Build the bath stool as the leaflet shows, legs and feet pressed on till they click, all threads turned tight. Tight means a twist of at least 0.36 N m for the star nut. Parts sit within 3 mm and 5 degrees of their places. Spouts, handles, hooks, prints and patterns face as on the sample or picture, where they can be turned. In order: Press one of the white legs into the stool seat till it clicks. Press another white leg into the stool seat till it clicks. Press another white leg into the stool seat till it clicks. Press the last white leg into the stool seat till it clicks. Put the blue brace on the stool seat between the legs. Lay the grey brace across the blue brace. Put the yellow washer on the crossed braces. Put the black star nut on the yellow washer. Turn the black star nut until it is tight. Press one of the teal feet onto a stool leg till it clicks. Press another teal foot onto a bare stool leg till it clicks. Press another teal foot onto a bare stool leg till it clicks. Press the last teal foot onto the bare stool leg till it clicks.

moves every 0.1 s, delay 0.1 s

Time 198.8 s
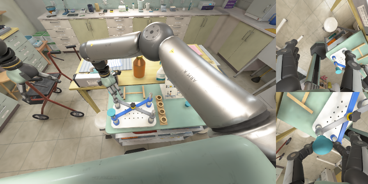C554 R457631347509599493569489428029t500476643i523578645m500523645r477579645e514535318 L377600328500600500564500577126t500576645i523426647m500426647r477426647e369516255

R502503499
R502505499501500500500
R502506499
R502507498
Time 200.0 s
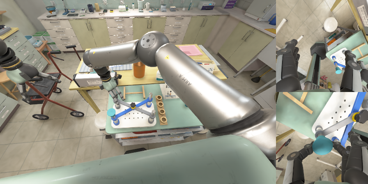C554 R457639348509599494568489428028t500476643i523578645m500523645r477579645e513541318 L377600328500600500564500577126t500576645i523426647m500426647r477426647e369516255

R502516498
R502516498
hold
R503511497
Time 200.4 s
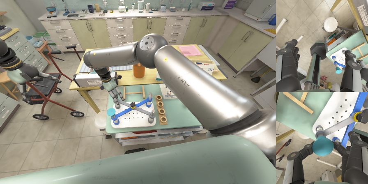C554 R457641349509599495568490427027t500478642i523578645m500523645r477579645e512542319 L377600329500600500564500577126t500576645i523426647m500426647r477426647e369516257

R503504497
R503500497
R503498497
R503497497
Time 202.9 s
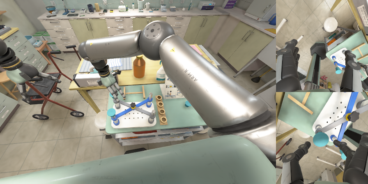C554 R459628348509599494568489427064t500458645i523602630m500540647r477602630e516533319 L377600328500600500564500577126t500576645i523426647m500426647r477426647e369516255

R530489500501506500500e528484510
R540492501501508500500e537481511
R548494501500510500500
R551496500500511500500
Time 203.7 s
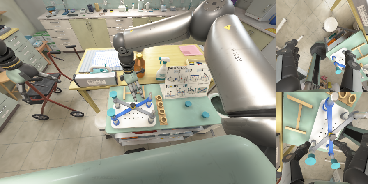C554 R493624349507600495546492412064t500458645i523603629m500540647r477602629e550525328 L377600328500600500564500577126t500576645i523426647m500426647r477426647e369516255

R551504500501511499500e542501499
R550506501501511500500e542500496
R550507501501511500500
R551508501501511500500
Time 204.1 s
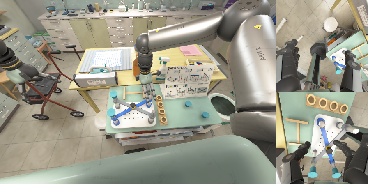C554 R515627350506600495530493405064t500458645i523603629m500540647r477602629e571525327 L377600328500600500564500577126t500576645i523426647m500426647r477426647e368516255

R552510501501511500500
R551513501501511500500
R552515501501511500500
R551517501502511500500
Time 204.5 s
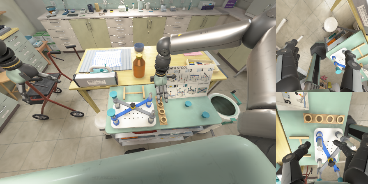C554 R540633351505600496512495401064t500458645i523603629m500540647r477602629e595530321 L377600328500600500564500577126t500576645i523426647m500426647r477426647e368516255

R550519501502511500500
R551521500501511500500
R551521501501511500500
R551522501502511500500
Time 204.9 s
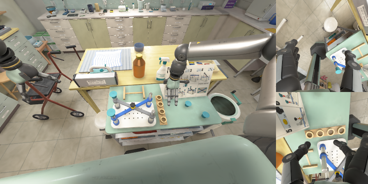C554 R562642352504600497495497400064t500458645i523603629m500540647r477602629e610537313 L377600328500600500564500577126t500576645i523426647m500426647r477426647e368516255

R550522501502511501500
R549523501502511501500e526523479
R551523501502511500500e525523478
R551522501502511500500e521518479
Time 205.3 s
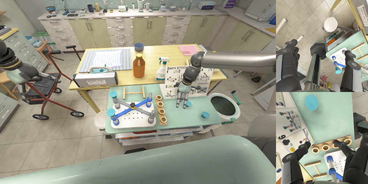C554 R583652353502600499479499402064t500458645i523603629m500540647r477602629e623546303 L377600328500600500564500577126t500576645i523426647m500426647r477426647e368516255

R551522501502511501500e517518480
R547522500501510501500e513517484
R542520500501509500500
R532518501502507500500
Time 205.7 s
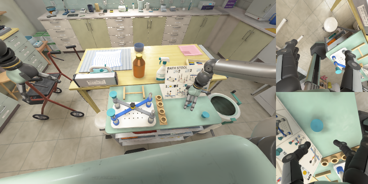C554 R601661354501600500466500406064t500458645i523603629m500540647r477602629e628551297 L377600328500600500564500577126t500576645i523426647m500426647r477426647e368516255

R521517500501505500500
R512512499501503500500
hold
R500500499
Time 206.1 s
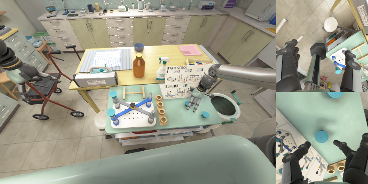C554 R610667354501600501459501409064t500458645i523603629m500540647r477602629e630554294 L377600328500600500564500577126t500576645i523426647m500426647r477426647e368516255

hold
hold
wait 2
R498499500
hold
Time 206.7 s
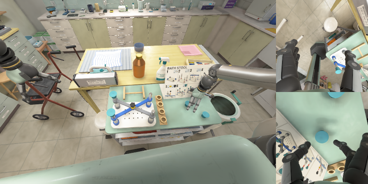C554 R610667354501600501460501409064t500458645i523603629m500540647r477602629e630554294 L377600328500600500564500577126t500576645i523426647m500426647r477426647e368516255

R498499499
hold
hold
R500505499499500500500
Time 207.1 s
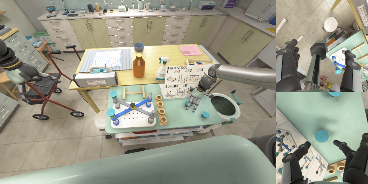C554 R609667354501600501460502409064t500458645i523603629m500540647r477602629e630554295 L377600328500600500564500577126t500576645i523426647m500426647r477426647e368516255

R500512499
R499519499
R499523500t500502500m500498500
R500523499t500505500m500495500
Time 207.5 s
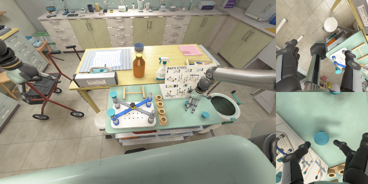C554 R609674354501600500460500409064t500458645i523603629m500540647r477602629e628556297 L377600328500600500564500577126t500576645i523426647m500426647r477426647e368516255

R500518499
R500513499t500505500m500495500
R500508499t500505500m500495500
R500504499t500505500m500495500
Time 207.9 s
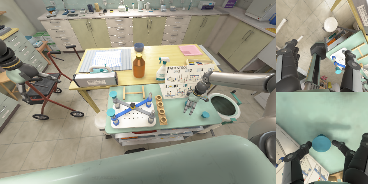C554 R609682354501600500460501409053t500463645i523603629m500534647r477602629e625560300 L377600328500600500564500577126t500576645i523426647m500426647r477426647e368516255

Rt500505500m500495500
Rt500505500m500495500
Rt500505500m500494500
Rt500505500m500494500
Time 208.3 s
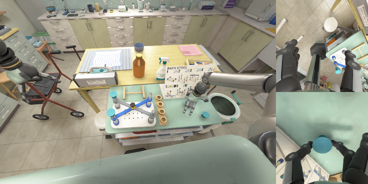C554 R609682354501600500460501409044t500468645i523603629m500529647r477602629e625561300 L377600328500600500564500577126t500576645i523426647m500426647r477426647e368516255

Rt500506500m500494500
Rt500511497i500498502m500483495r500498502
R500498499t500522492i500494505m500467485r500494505
R500494499t500531487m500455475
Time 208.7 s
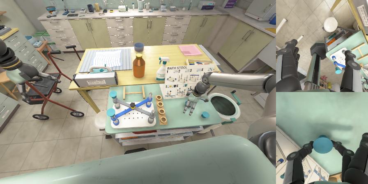C554 R609682354501600500460501409034t500473645i523601631m500525646r477601631e625561300 L377600328500600500564500577126t500576645i523426647m500426647r477426647e368516255

R499489499i500494505m500457476r500494505
R499485499t500528488i500494505m500458477r500494505
R500484499i500493505r500494505
R500490498i500493505r500493505
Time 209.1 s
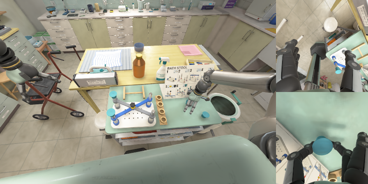C554 R609677354501600501460501409028t500476643i523593637m500522645r477593637e627558298 L377600328500600500564500577126t500576645i523426647m500426647r477426647e368516255

R500496499i500494504r500496503
Ri500493504
hold
R499498499
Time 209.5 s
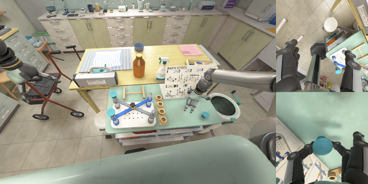C554 R609676354501600500460501409028t500476643i523585642m500522645r477590640e627558298 L377600328500600500564500577126t500576645i523426647m500426647r477426647e368516255

R493490498i500496502
R486481498499500501500i500496502r500499500
R476475499e497490506
R467473498499500500500i500497501e494487509
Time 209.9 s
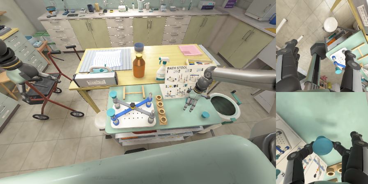C554 R605671354500600500460500409028t500476643i523582644m500522645r477588640e627557297 L377600328500600500564500577126t500576645i523426647m500426647r477426647e368516255

R461471498498500500500i500497501r500496502
R457470498i500497501r500494503
R457470498498500501500
R458469498498500501500t500527489r500494503
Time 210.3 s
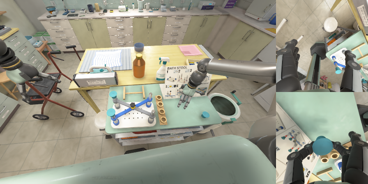C554 R585657353499600497460497409028t500476643i523578645m500522645r477583643e624551302 L377600328500600500564500577126t500576645i523426647m500426647r477426647e368516255

R458468498498500501500
R457469498r500495502
R458471498498500500500e478486520
R457471498498500501500e474478521
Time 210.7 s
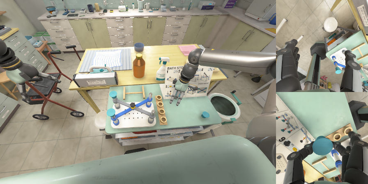C554 R567644353499600495460495409028t500476643i523578645m500522645r477578645e617545309 L377599328500600500564500577126t500576645i523426647m500426647r477426647e368516255

R456472498498500501500e473476520
R457474498498500501500e470475519
R459479497e469480518
R458481498498500501500
